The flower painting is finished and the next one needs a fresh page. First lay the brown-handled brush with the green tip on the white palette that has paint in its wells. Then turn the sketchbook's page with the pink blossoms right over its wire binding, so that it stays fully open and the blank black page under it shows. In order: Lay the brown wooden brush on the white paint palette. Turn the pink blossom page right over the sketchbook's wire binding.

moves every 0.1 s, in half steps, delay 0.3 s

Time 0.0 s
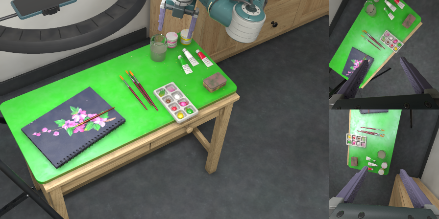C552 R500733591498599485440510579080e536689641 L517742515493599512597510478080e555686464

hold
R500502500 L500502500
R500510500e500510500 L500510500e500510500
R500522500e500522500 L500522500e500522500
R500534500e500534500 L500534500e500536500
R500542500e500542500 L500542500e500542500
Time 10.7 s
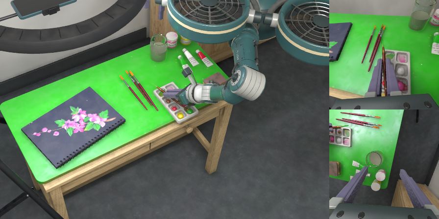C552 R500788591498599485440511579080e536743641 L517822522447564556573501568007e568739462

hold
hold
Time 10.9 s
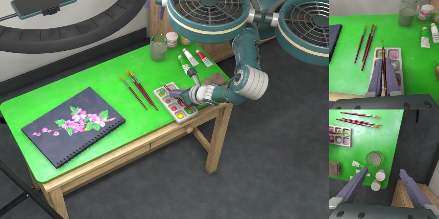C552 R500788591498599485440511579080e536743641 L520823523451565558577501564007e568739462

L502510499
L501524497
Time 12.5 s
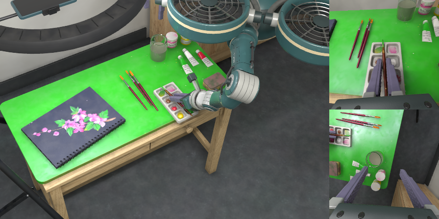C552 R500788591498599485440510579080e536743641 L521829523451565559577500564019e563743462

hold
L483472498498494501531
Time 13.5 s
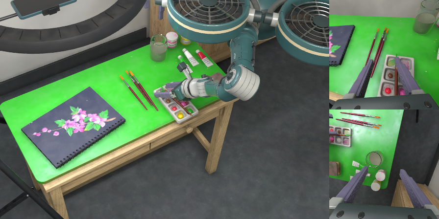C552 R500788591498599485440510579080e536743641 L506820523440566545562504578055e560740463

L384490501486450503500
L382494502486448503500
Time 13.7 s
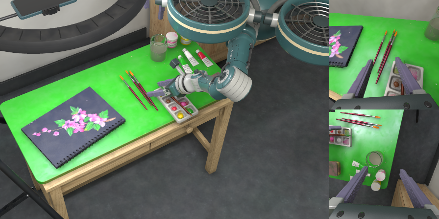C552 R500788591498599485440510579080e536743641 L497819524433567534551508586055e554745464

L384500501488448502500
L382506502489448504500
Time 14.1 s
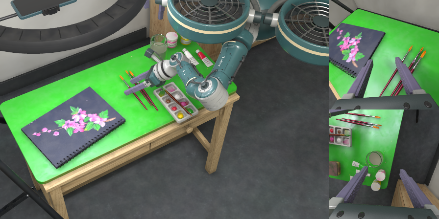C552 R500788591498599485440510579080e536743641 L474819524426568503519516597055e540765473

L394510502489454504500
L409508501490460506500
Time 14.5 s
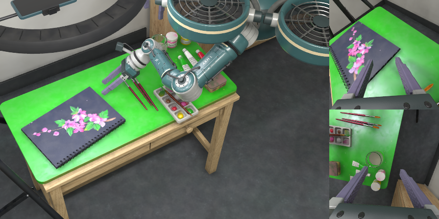C552 R500788591498599485440510579080e536743641 L452822524430566473486524596055e525776495

L439502502494476506500
L453498501494482506500
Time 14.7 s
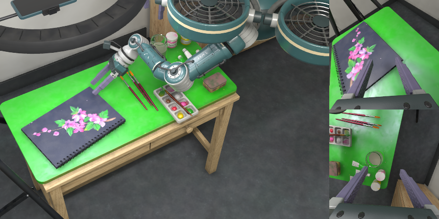C552 R500788591498599485440510579080e536743641 L444823525433565463475527593055e520777505

hold
hold
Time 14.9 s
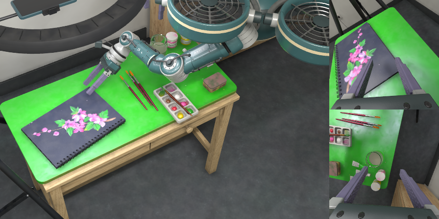C552 R500788591498599485440510579080e536743641 L438824525437563456467529590055e517776515

L496496497499500503500
hold
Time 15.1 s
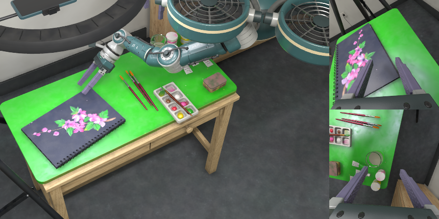C552 R500788591498599485440510579080e536743641 L435824525438562452463530588055e516774521

hold
hold
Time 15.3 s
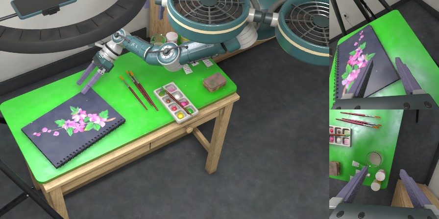C552 R500788591498599485440510579080e536743641 L435823525438562452463530588055e516774521

hold
hold
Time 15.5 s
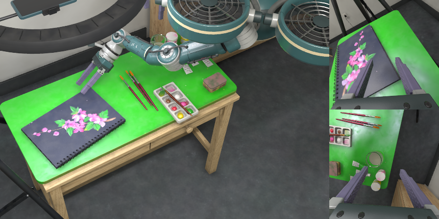C552 R500788591498599485440510579080e536743641 L435823525437562452463530588055e516774521

L499500498
hold
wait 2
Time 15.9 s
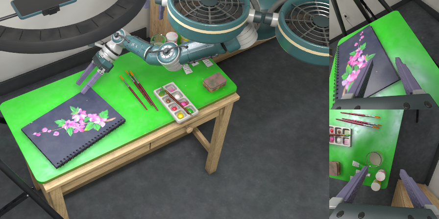C552 R500788591498599485440510579080e536743641 L435823525437561452463530588055e516774521

L501518497
L503534496
L505534497
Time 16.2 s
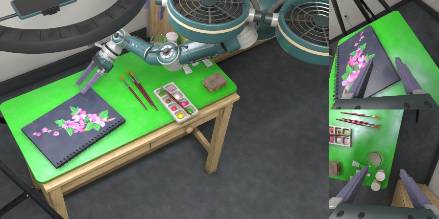C552 R500788591498599485440510579080e536743641 L435823525437561452462530588055e516774521

L506522494
L509512491
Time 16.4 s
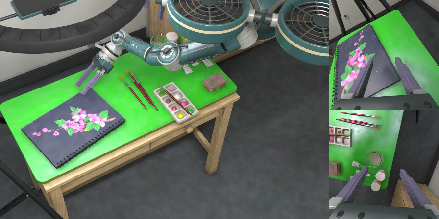C552 R500788591498599485440510579080e536743641 L435827524437562452462530588055e517775522

L511504487
L511492487
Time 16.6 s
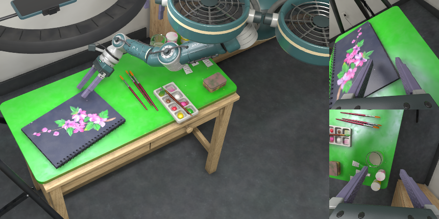C552 R500788591498599485440510579080e536743641 L436829524437561452462530588055e517776522

L509482491
L507470492500498500500
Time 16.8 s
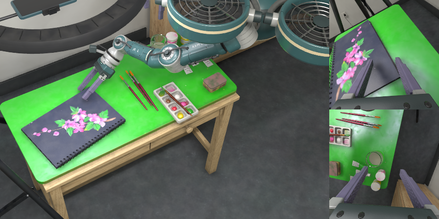C552 R500788591498599485440510579080e536743641 L437830523437561452463530588055e518777520

L508458489
L511438487
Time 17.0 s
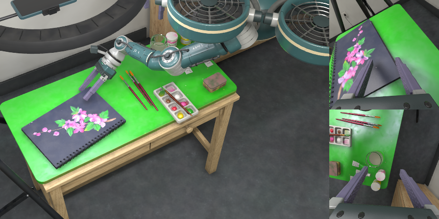C552 R500788591498599485440510579080e536743641 L438828522437561452463530588055e518777517

L515424482
L520414475500498500500
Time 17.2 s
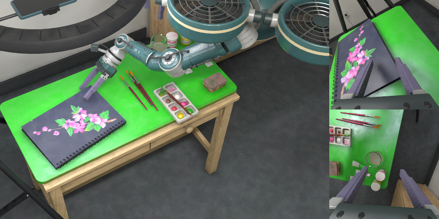C552 R500788591498599485440510579080e536743641 L438824521437561452462530588055e518776514

L528410468500496500500
L538412461502494499500
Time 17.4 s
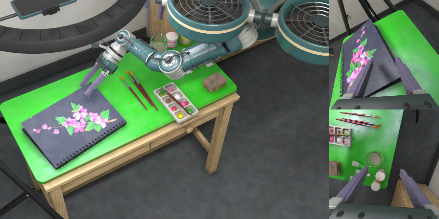C552 R500788591498599485440511579080e536743641 L440816520437561452462529588055e517774510

L544416455503492498500
L548428450506488499500
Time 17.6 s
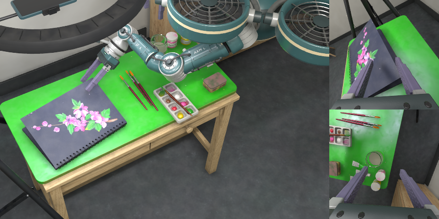C552 R500788591498599485440511579080e536743641 L443807517438562452461529588055e518771504

L550440447507488501500
L552456446510488501500
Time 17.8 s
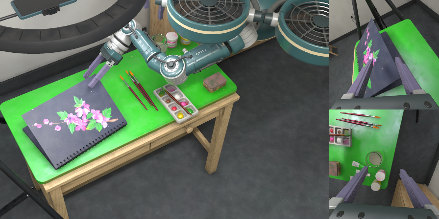C552 R500788591498599485440511579080e536743641 L447798512439562451460528587055e518768499

L550470447510490501500
L533484465507492501500
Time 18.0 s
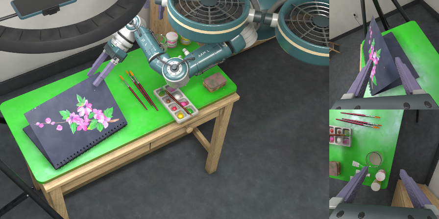C552 R500788591498599485440511579080e536743641 L452792507440564451456525586055e520766493

L513494486
hold
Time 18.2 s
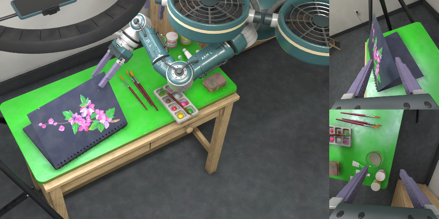C552 R500788591498599485440511579080e536743641 L457788502442565451453522586055e523764487

hold
hold
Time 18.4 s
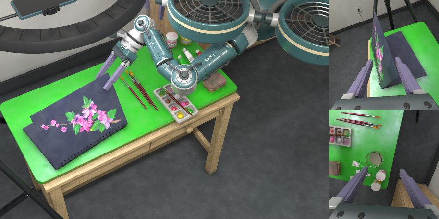C552 R500788591498599485440511579080e536743641 L459788500442566451452521585055e525764486

hold
hold
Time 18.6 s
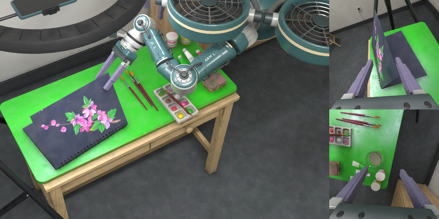C552 R500788591498599485440510579080e536743641 L459788500442566451451521585055e524764486

L500502500
hold
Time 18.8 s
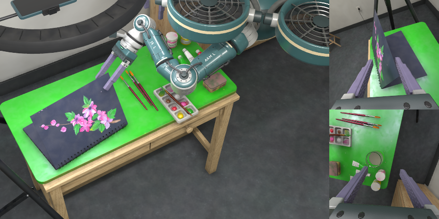C552 R500788591498599485440510579080e536743641 L459788500443566451451521585055e524764486

hold
hold
hold
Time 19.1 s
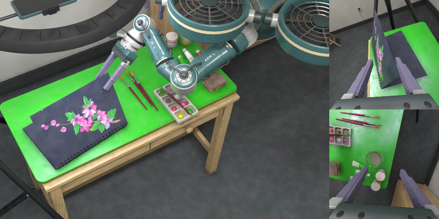C552 R500788591498599485440510579080e536743641 L459788500443566451451521585055e524764486

Le501516506
Le502528512
Le503532517
L509500495501500502500
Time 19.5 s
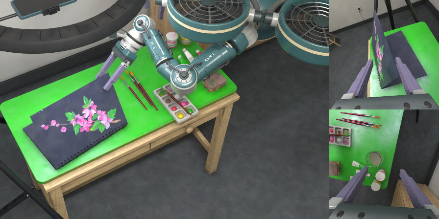C552 R500788591498599485440510579080e536743641 L459788500443566451451521585055e524765486

L537500472508498502500
L566500447516498505500
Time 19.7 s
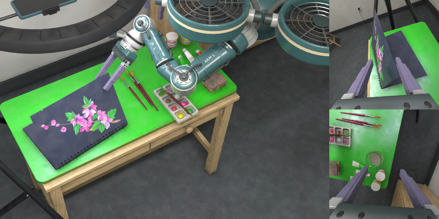C552 R500788591498599485440510579080e536743641 L459788500443566451451521585055e525768488

L577502436519494505500e583474415
L571508442519492505500
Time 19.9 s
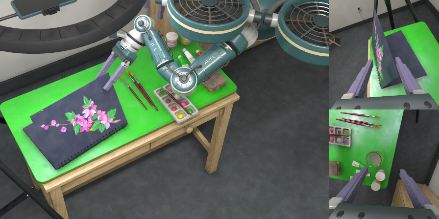C552 R500787591498599485440510579080e536743641 L460788499442566452451520585055e527769485

L555512455516490505500
L537510472513494502500e556444457
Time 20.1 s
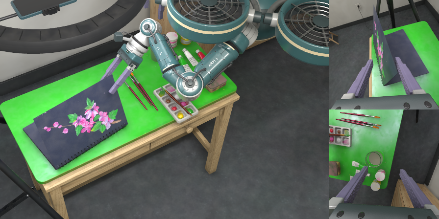C552 R500788591498599485440511579080e536743641 L467788493441568456450513586055e536766476

L521506488509498504500e535524492
L522510481508494502500e533586514
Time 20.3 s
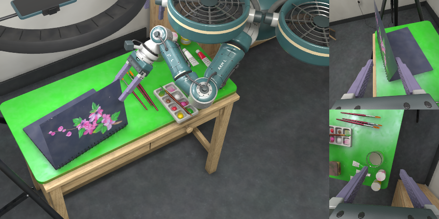C552 R500788591498599485440511579080e536743641 L474789488441569458447506585055e544760469

L530516472508490502500e543574511
L529514470507490501500
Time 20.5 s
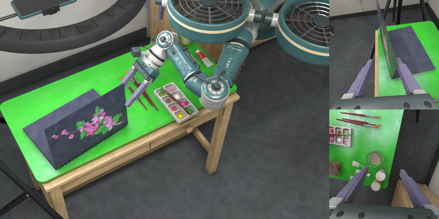C552 R500788591498599485440511579080e536743641 L477790485441570460446502584055e548759467

L529514470508492502500
L541526459515488506500
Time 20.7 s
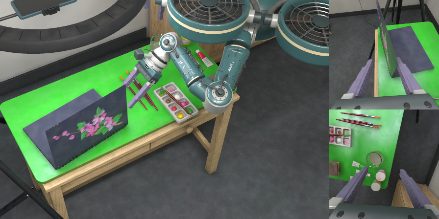C552 R500787591498599485440510579080e536743641 L480791484441571461444499583055e552768469

L557542445519484510500
L563554440519480514500
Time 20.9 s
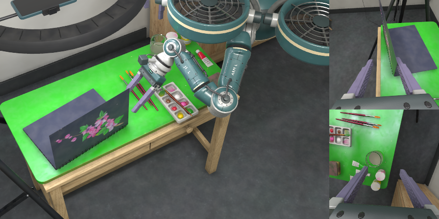C552 R500788591498599485440511579080e536743641 L482792481441571461442496581055e557771469

L558556444519478517500
L549558452518474520500
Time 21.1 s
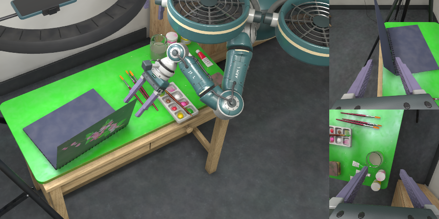C552 R500788591498599485440511579080e536743641 L487795476441572464439490579055e567779472

L539560460516474521500
L533560465516474521500
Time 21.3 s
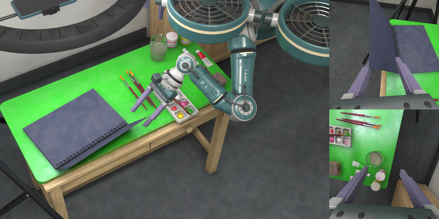C552 R500788591498599485440511579080e536743641 L493801470440572465435481573055e579785477

L527558471518474520500
L520554478520474519500e530526561
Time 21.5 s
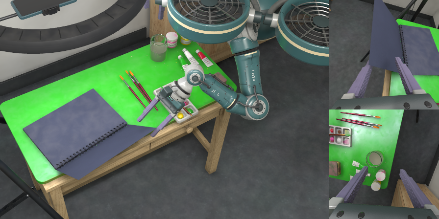C552 R500788591498599485440511579080e536743641 L498807466438570464430472566055e587788483

L514552483520476519500e518526556
L510546490520476519500e510524551
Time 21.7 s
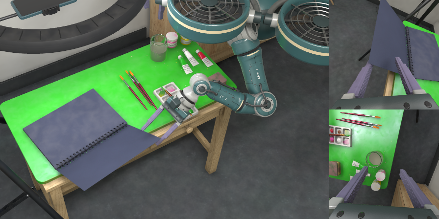C552 R500788591498599485440511579080e536743641 L501813462436567462427463557055e593791490

L508542493520478516500e503522546
L507542496520478516500e498518545
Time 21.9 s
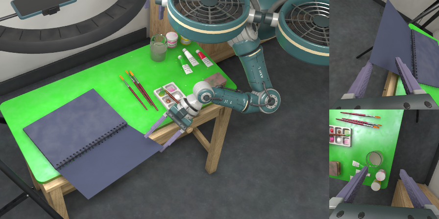C552 R500788591498599485440510579080e536743641 L503818460435566461425454548055e595793496

L503538498518482515500
L503524501509488509500
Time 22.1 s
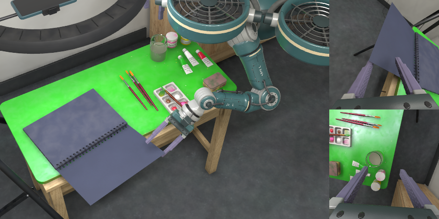C552 R500788591498599485440510579080e536743641 L504823459434564461425446538055e595795500

hold
L500500500500500500500
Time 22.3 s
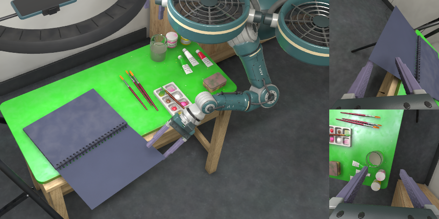C552 R500788591498599485440510579080e536743641 L505827459434564460425440528055e595797504

hold
hold
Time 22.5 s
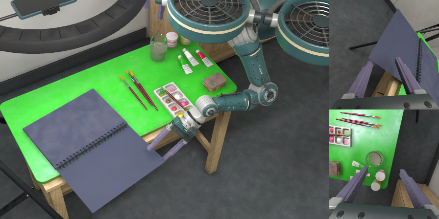C552 R500788591498599485440510579080e536743641 L505829459433563460426437524055e595797506

L520500503500500500525
L542498502
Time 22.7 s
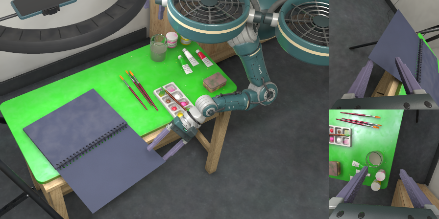C552 R500788591498599485440510579080e536743641 L505829459433563460426437524055e595797505

L561492494501504493500
L567484481498508485500
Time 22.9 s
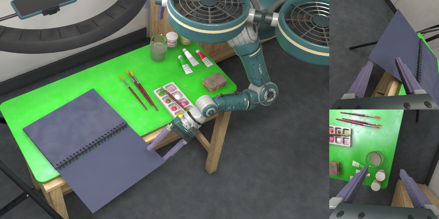C552 R500788591498599485440510579080e536743641 L505829459433563460426437525055e597797506

L565468457496510481500e546442451
L561456441498510480500e531450453
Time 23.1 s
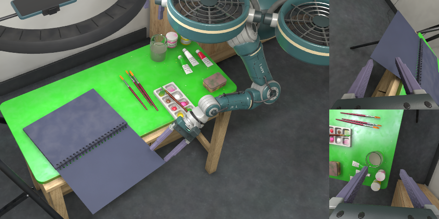C552 R500788591498599485440510579080e536743641 L510829459433563460426437524055e602793506

L544452443500508484500e512468464
L530458456500508488500e498486476
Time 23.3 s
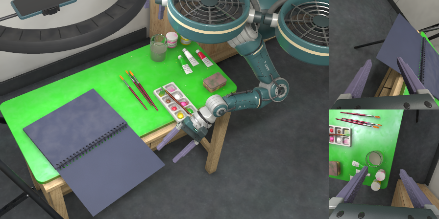C552 R500788591498599485440511579080e536743641 L517827457436567462423442527072e607787501

L516476475499504494500e493498488
L504492491
